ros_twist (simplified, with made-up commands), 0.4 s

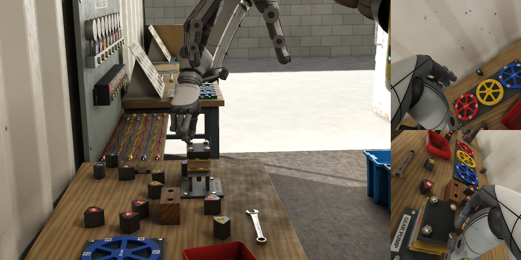R 573 -251 978, 2 0 -100, 30 95 0, 9, tips 17 33 122, 18 69 124, 7 47 80, -11 43 71. L 499 342 1265, 0 0 -100, -100 0 0, 104, tips 9 10 133, 25 -112 135, 6 -113 135, -11 -113 131. Base. Camera 571 1071 1349, -1 -97 -25, -100 2 -2

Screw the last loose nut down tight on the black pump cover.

right_twist: {linear: {x: -0.003, y: -0.002, z: -0.001}, angular: {x: 0.00, y: 0.01, z: 2.14}}
right_gripper: {position: 0.009}
right_thumb: {thumb_x: 0.000, thumb_y: 0.000, thumb_z: 0.000}
right_index: {index_x: 0.000, index_y: 0.000, index_z: 0.000}
right_middle: {middle_x: 0.000, middle_y: 0.000, middle_z: 0.000}
right_ring: {ring_x: 0.000, ring_y: 0.000, ring_z: 0.000}
left_twist: {linear: {x: 0.000, y: -0.001, z: 0.000}, angular: {x: 0.00, y: 0.00, z: 0.00}}
left_gripper: {position: 0.104}
left_thumb: {thumb_x: 0.000, thumb_y: 0.000, thumb_z: 0.000}
left_index: {index_x: 0.000, index_y: 0.000, index_z: 0.000}
left_middle: {middle_x: 0.000, middle_y: 0.000, middle_z: 0.000}
left_ring: {ring_x: 0.000, ring_y: 0.000, ring_z: 0.000}
cmd_vel: {linear: {x: 0.000, y: 0.000}, angular: {z: 0.000}}
